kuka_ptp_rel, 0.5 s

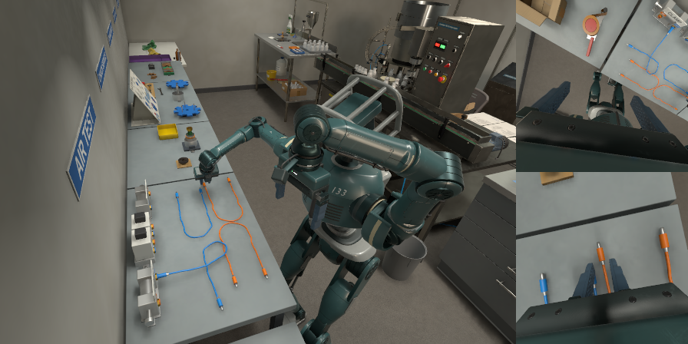R joints 101 104 -116 111 -122 88 117, 265 -598 51, -11 -42 -90, -97 26 0, 28. L joints 160 17 -130 71 -28 107 -142, 392 140 501, 0 0 -100, 0 -100 0, 110. Torso joints 402. Base. Camera 777 482 952, -50 -64 -58, -81 59 5

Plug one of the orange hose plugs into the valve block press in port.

R: PTP_REL {A1 -1.00, A2 -0.61, A3 -5.04, A4 -4.36, A5 -1.66, A6 -7.55, A7 -1.20}
